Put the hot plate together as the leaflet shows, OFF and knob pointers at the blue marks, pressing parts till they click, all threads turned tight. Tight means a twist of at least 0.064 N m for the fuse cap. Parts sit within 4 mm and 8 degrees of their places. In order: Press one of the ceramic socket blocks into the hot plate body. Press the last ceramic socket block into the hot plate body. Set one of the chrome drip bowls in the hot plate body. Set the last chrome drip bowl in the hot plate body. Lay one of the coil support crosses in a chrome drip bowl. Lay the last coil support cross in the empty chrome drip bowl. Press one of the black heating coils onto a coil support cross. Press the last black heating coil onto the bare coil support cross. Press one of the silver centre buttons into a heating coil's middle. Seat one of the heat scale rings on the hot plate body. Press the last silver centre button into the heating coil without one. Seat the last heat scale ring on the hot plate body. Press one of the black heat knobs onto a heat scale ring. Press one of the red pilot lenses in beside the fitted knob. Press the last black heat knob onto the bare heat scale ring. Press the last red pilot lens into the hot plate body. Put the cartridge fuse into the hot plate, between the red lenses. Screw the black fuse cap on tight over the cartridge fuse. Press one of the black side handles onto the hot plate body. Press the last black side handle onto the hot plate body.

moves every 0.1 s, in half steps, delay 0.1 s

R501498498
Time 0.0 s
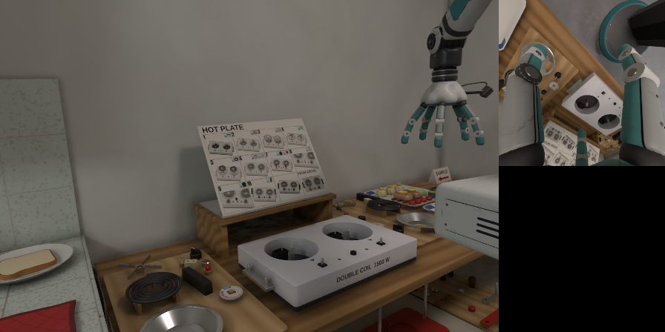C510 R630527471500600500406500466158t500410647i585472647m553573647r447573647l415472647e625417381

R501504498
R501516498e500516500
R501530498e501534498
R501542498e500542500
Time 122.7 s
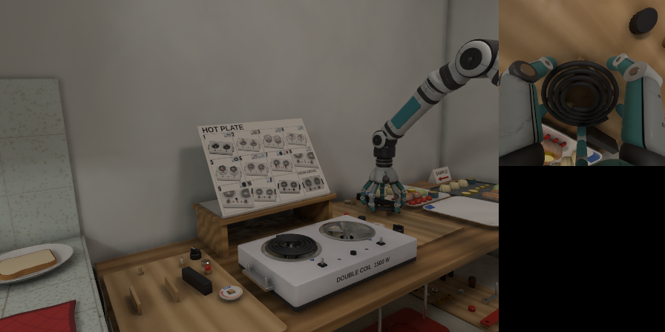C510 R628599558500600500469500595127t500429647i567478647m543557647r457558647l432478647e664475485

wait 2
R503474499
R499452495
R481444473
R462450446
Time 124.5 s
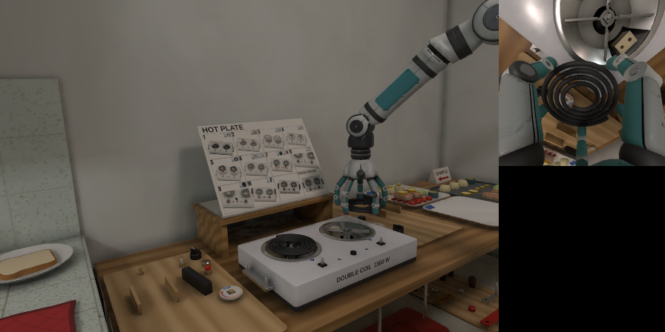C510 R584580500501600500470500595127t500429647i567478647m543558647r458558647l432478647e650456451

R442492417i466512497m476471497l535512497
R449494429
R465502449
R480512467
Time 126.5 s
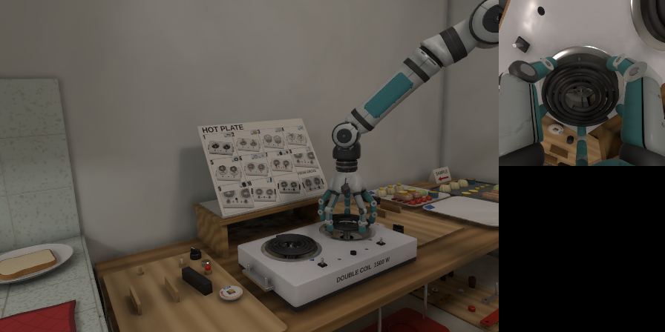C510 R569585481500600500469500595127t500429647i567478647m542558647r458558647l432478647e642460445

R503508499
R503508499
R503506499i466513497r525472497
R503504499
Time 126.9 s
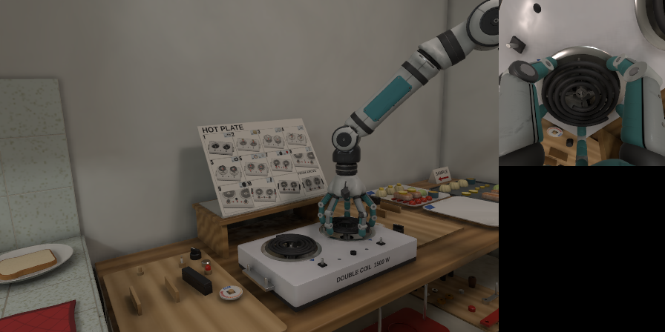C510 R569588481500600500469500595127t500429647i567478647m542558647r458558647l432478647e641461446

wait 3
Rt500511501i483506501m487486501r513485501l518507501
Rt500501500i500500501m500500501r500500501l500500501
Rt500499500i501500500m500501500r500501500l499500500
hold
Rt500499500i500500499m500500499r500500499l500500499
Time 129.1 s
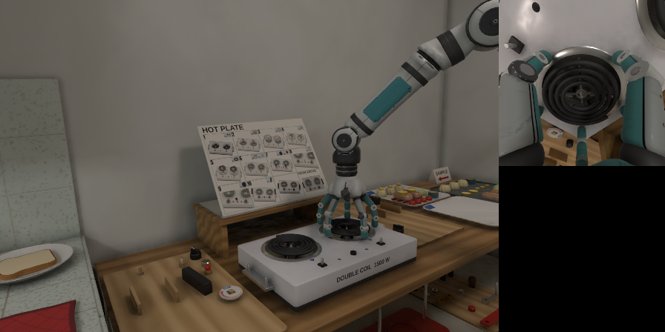C510 R569587481500600500469500595146t500419647i577475647m548566647r452566647l423475647e641460446

R503480499
R508482498498500496500
R520484498493500491500
R528484500491500488500
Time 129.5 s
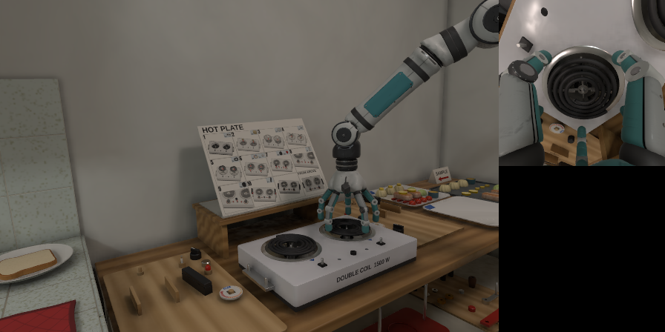C510 R572583480505600497470505595146t500419647i577475647m548566647r452565647l423475647e643459446

R531486499489500487500
R530486497488500486500
R529486498489500484500
R523494500493500489500
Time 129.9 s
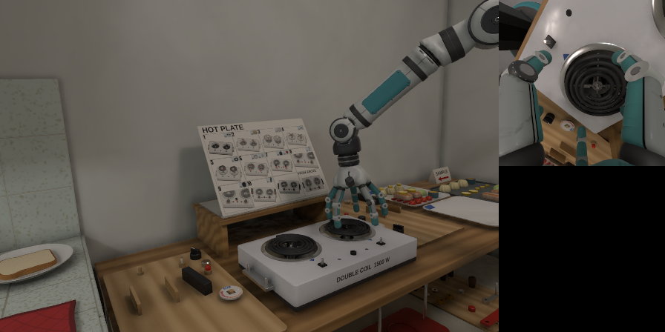C510 R578580480514598489471515594146t500419647i577475647m548566647r452565647l423475647e643460447

R513510498
R505518499
R503518499
R504522498
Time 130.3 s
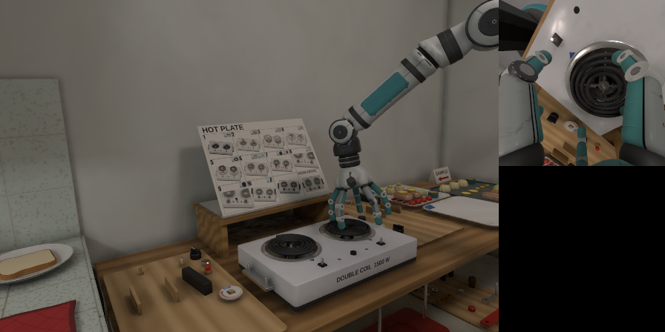C510 R579582480514598489471515594145t500419647i577475647m547565646r452565647l423475647e642461448

R504526498
R505526499495500493500m502502501
hold
Rm504503501
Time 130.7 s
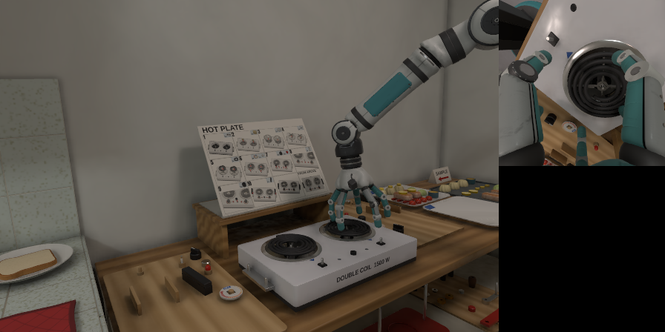C510 R578583480512599491470512595144t500419647i577475647m545563646r452565647l423475647e643460448

Rm504504501
hold
Rm505505500
hold
R505514499493500491500m506506499
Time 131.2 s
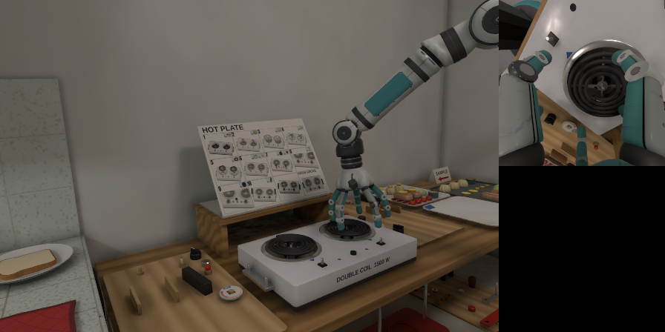C510 R578583480512599491470512595144t500419647i577475647m545563647r452565647l423475647e643460447

R506498497496500495500
R505480499501500503500t500504500i497501500m500499499r502497500l503501500
R503464499509500512500t500507500i494502500m495493499r504494500l507502500
R505462499511500516500t500510500i491503500m493491500r506492500l509503500
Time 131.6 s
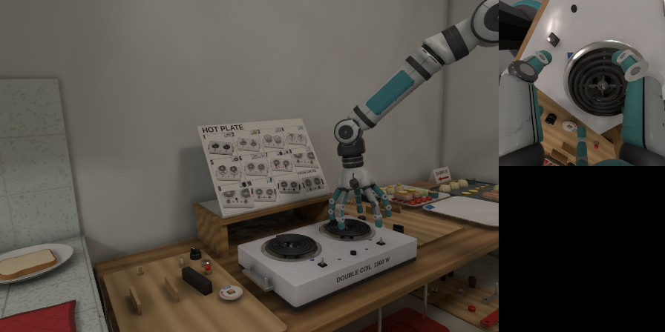C510 R579580480508599494470508595143t500421647i575476647m548565647r453564647l424475647e648456445

R504470498509500512500t500510500i490503500m494492500r507491500l510503500
R502480501506500506500i489503500m494492500r507491500l511503500
Rt500505500i489503500m493491500r507491500l511504500
Rt500504500i489504500m493491500r507491500l511504500
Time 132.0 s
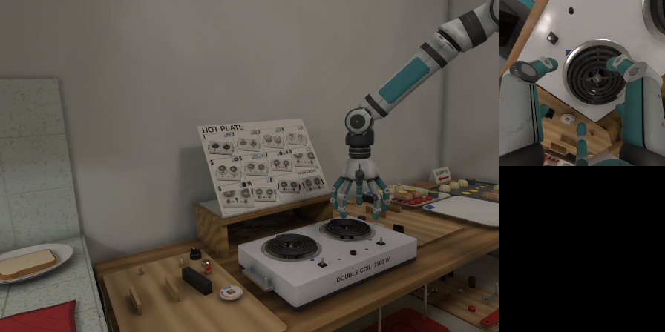C510 R579575480500600500470500595118t500432647i563479647m540554647r461553647l436479647e652452442

Rt500506500i489504500m493491500r507491500l511504500
Rt500507500i489504500m493491500r507491500l511504500
Rt500508500i489504500m493490500r507490500l511504500 B501498500
Rt500508500i489504500m493490500r507490500l511504500 B505492500
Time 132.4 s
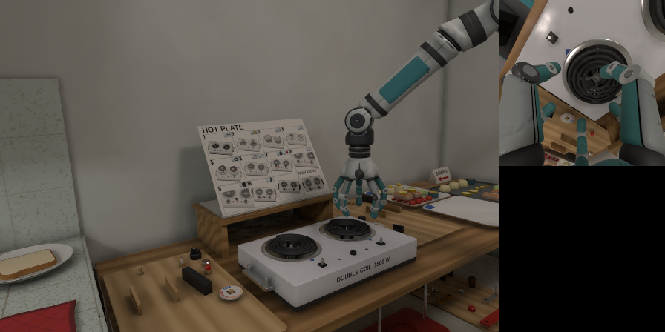C510 R579575480500600500470500595096t500439647i551484647m532544647r469543647l449484647e652452443

Rt500509500i488504500m493490500r507490500l512503500 B508486500
R505498503499500502500t500510500i488503500m493491500r507490500l512503500 B507488500
Rt500511500i488503500m493491500r507491500l512503500
Rt500511500i489503500m493490500r507491500l511504500
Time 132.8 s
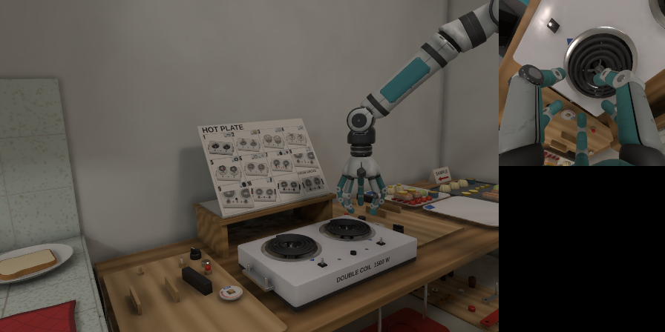C510 R582575486500600499470501595070t500450647i537488647m524532647r477531647l463488647e655452447

Rt500511500i489504500m493490500r507491500l511504500
Rt500511500i495502500m497496500r503496500l505502500
Rt500511500i496502500m497496500r503496500l505502500
R503498502t500511500r501498500
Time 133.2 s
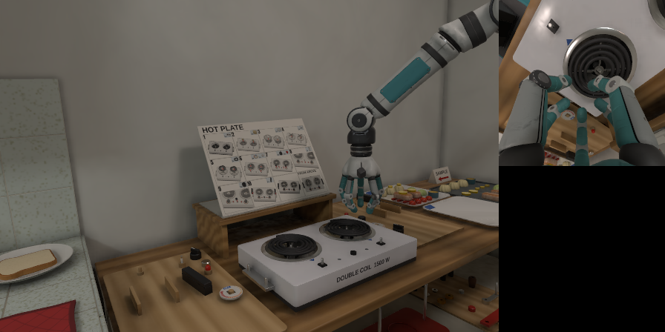C510 R581575485500600500470500595046t500464647i527491647m517524647r484523647l473491647e654452447

Rt500504498i492503497m495493497r505493497l508503497
Rt500501500i499500500m499499500r500499500l501500500
Rt500502500
Rt500507498i493502497m496495497r504495497l506502497
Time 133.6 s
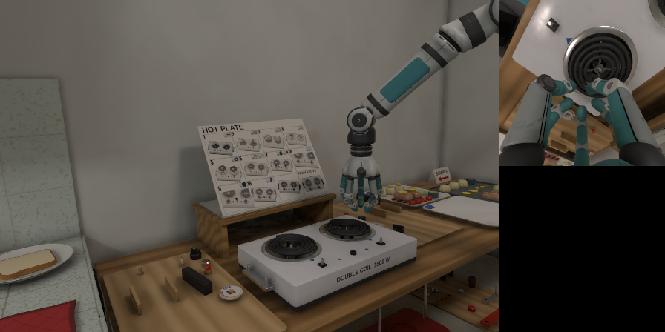C510 R581575485500600500470500595036t500471646i523492646m515520646r485520646l477493646e654452447

R506500510t500501500i501500500m500501500r499501500l498499500
R510502534t500501500i500500499m500499500r501500500l499500500
R516506560502500501500i505498502m503503502r497504502l495499502
R521510587t500500501i503499501
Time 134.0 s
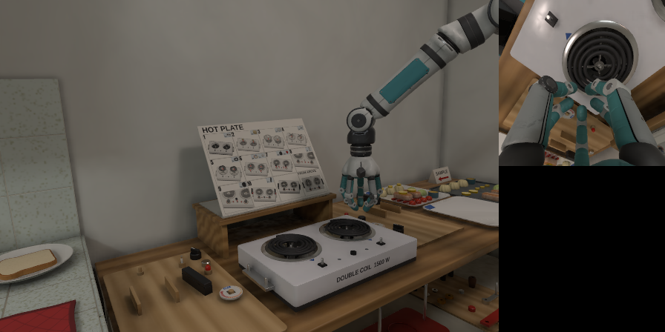C510 R582576490500600500470500595033t500474646i522493645m514519646r486519646l477493646e654453450

R524514605503500502500
R527514613m500501500
R528514614505500503500
R528514614
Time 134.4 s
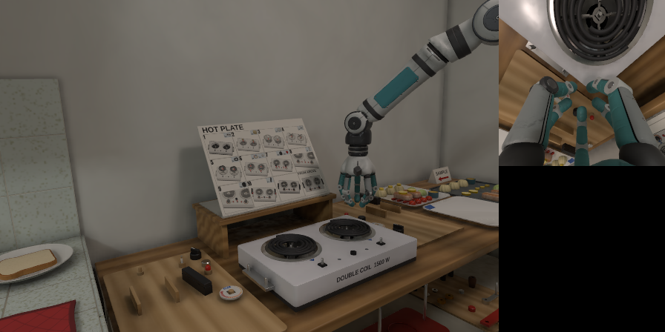C510 R587579514499600501470498595036t500474647i525492646m515521646r485521646l475492647e654459462

R527514613506500501500
R527514613506500501500
R527514613507500504500
R528514614507500504500
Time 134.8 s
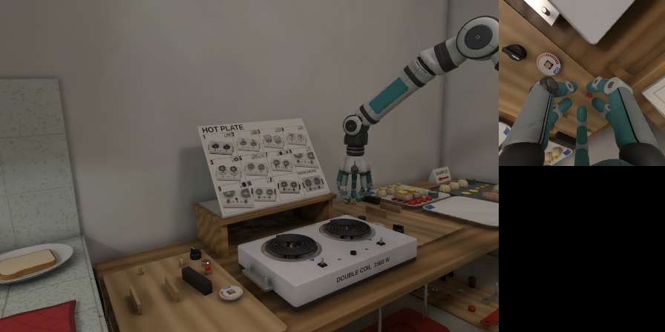C510 R593583543497600505470494595036t500474647i525492646m515521646r485521647l475492647e654468474

R528514614506500501500
R527514613506500501500
R527514613505500503500
R527516613505500503500
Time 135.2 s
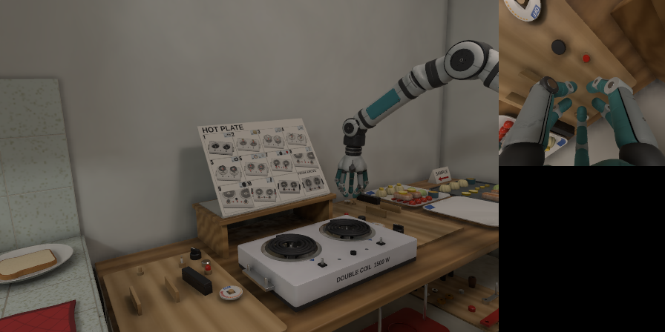C510 R599587569495600508470491595036t500474647i525492646m515521646r485521647l475492647e655482487

R526516606
R523516592503500502500
R519516578
R513520556503500502500
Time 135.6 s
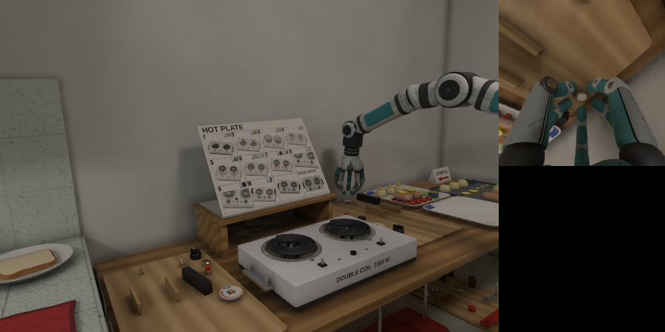C510 R603590588495599509470489595036t500474647i525492646m515521646r485521647l475492647e656503498

R509524536
R505522515
R503518502
hold
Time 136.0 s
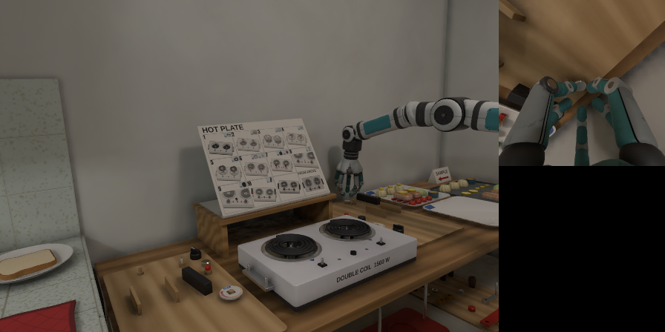C510 R604596595494599510470488595036t500474647i525492646m515521646r485521647l475492647e657513500

hold
hold
hold
R501498498
hold
